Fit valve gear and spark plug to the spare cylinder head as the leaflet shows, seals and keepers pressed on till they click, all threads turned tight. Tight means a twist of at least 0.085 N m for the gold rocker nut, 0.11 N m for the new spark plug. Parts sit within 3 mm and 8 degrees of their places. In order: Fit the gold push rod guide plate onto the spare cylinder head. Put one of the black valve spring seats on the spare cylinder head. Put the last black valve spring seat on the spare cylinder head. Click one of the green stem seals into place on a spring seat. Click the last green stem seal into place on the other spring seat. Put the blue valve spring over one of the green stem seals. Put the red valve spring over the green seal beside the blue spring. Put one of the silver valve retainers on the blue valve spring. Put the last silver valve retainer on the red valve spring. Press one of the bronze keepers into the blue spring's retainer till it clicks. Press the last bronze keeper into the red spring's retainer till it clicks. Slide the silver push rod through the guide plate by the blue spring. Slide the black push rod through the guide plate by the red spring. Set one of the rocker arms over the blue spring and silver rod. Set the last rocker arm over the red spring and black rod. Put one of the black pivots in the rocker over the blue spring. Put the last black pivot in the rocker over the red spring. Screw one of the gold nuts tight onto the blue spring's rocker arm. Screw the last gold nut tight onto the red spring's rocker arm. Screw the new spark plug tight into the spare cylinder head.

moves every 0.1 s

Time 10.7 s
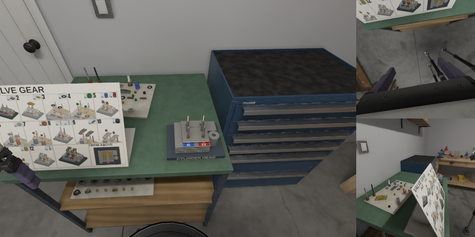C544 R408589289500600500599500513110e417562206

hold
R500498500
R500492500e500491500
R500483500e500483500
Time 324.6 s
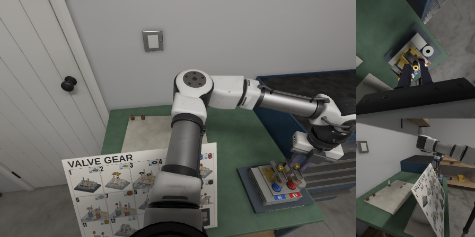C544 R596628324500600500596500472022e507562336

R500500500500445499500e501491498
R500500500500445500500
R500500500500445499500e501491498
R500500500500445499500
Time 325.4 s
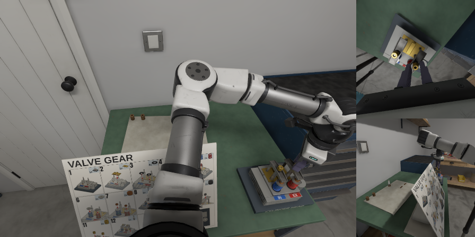C544 R596628324500600500559500580022e507555335

hold
R500500500500501500478
hold
R500500500500500500500
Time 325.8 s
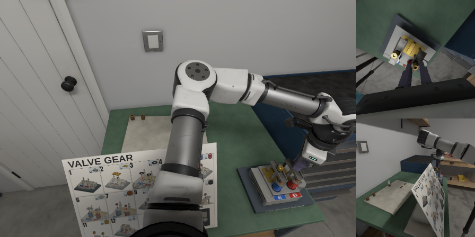C544 R595628324500600500560500580014e507555335

hold
hold
hold
R500500500500503500500
R500500500500515500500
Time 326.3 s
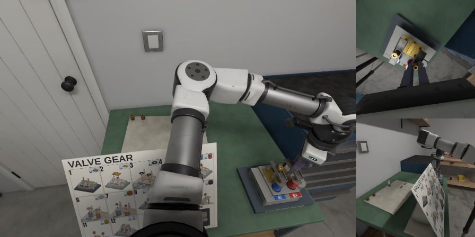C544 R595628324500600500561500579013e507555335

R500500500500530500500
R500500500500542500500e500508502
R500500500500549500500
R500500500500552500500e500509502
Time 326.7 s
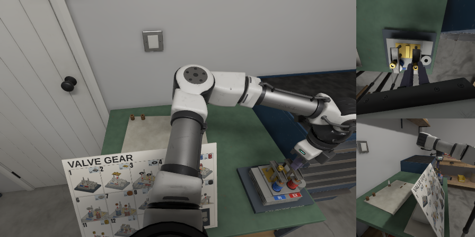C544 R595628324500600500594500533013e507559336

R500500500500552500500
R500500500501552500500e501506501
R500500500501553501500
R500500500501553501500e501506501
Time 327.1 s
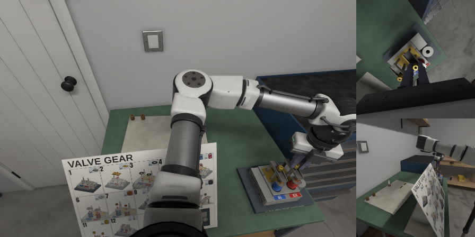C544 R595628324500600500590500456013e507562336

R500500500500552500500
R500500500500552500500e500506501
R500500500500553501500
R500500500500553501500e500506501
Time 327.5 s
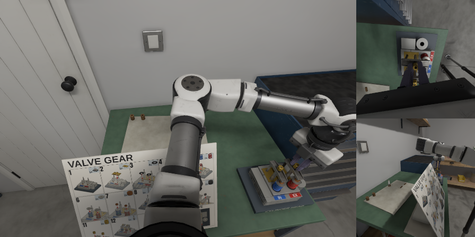C544 R596628324500600500533500405013e507566337

R500500500500552500500
R500500500500552500500e499505501
R500500500500553500500
R500500500501553500500e501503500
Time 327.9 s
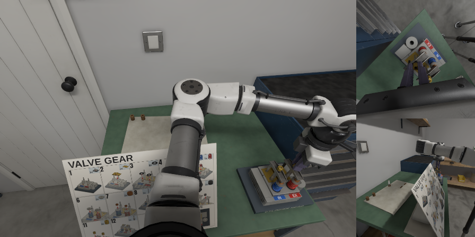C544 R596628324500600500456500410013e506569337

R500500500501552500500
R500500500501552500500e501503500
R500500500501553500500
R500500500500553501500e502502500
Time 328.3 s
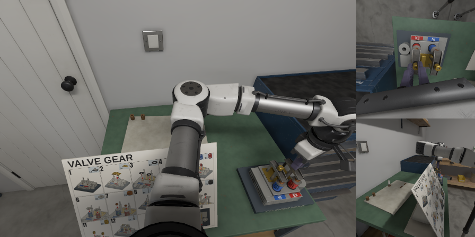C544 R596628324500600500405500468013e506570338

R500500500500552501500
R500500500500552500500
R500500500500553500500e500502500
R500500500500553500500
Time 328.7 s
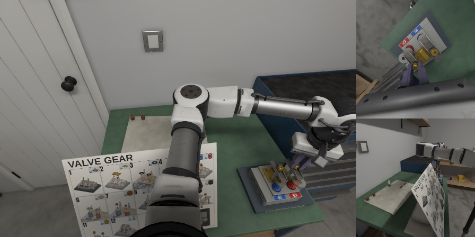C544 R596628324500600500410500544013e507572338

R500500500500551500500
R500500500500544500500e501501500
R500500500500534500510
R500500500500519500509
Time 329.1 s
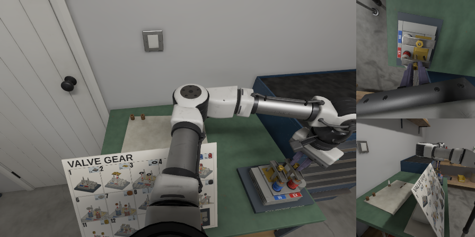C544 R596628324500600500456500590013e507573338

hold
hold
hold
hold
hold
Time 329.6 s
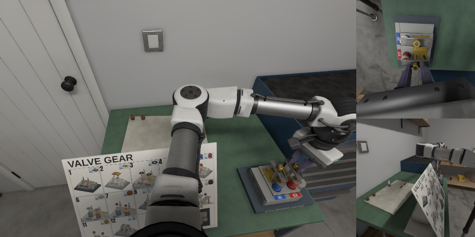C544 R595628324500600500460500592022e507573338

hold
R500500500500498500500
R500500500500484500500
R500500500500468500500
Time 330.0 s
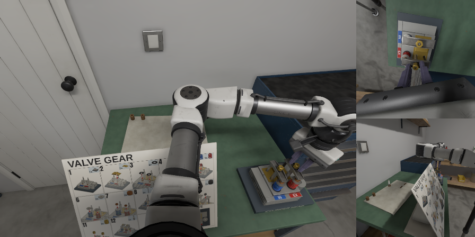C544 R595628324500600500446500584022e507573338

R500500500500456500500e499497500
R500500500500449500500
R500500500500446500500e499495500
R500500500500445500500
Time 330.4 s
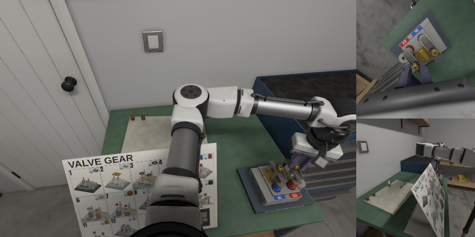C544 R596629324500600500403500524022e507573338

R500500500500445500500e501492499
R500500500500445500500
R500499500500445500500
R500500500500445500500e499496500
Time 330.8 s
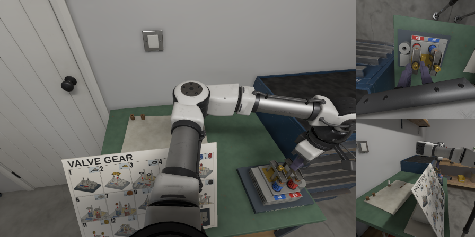C544 R596628324500600500417500445022e507570338

R500501500500445500500
R500500500500445500500e500492499
R500500500500445500500
R500499500500445500500e500493499
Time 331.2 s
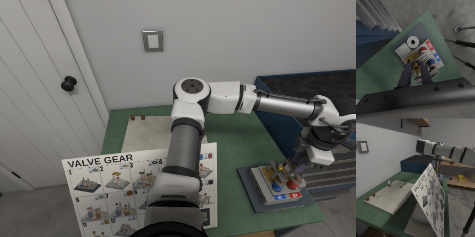C544 R595628324500600500484500401022e507567337

R500500500500445499500
R500500500500445500500e500493499
R500500500500445500500
R501499500500445500500e500493499
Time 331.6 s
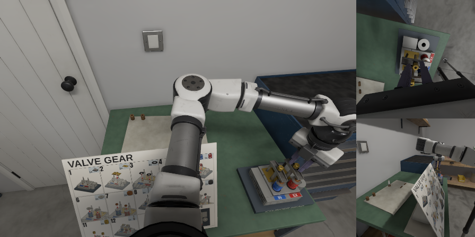C544 R596628324500600500562500421022e507565337

R500500500500445499500
R500500500500445500500e501490498
R500500500500445500500
R500500500500445499500e500490498
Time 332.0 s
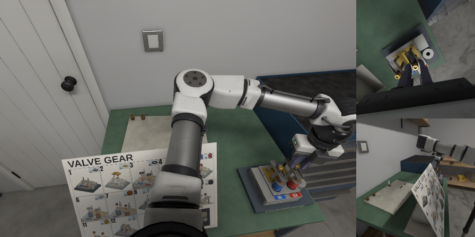C544 R596628324500600500600500492022e507561336

R500500500500445499500
R500500501500445500500e500491498
R500500500499445500500
R500499500500449499500e500491498
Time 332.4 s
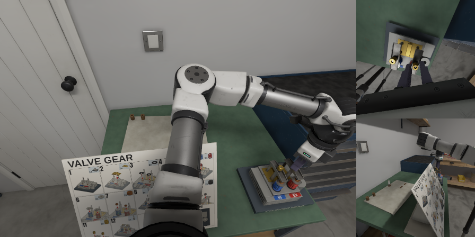C544 R596628324500600500574500567022e507558335

R500500500500468499500
R500500500500488500500
hold
hold
R500500500500501500478
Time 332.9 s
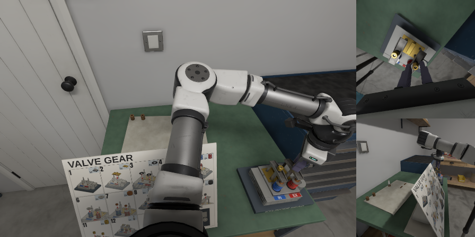C544 R596628324500600500559500580022e507556335

hold
hold
hold
hold
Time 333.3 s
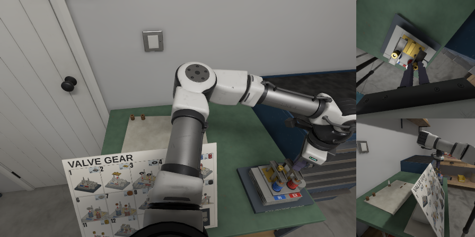C544 R596628324500600500560500580013e507556335

hold
R500500500500502500500
R500500500500515500500
R500500500500530500500e499504501
R500500500500542500500
